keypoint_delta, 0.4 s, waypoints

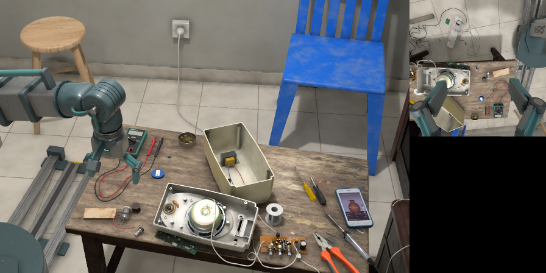R -208 958 990, 0 100 0, -98 0 21, 96. Base. Camera 1283, 0 64 77, 100 0 0

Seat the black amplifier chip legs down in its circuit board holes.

R500500500 B599501500
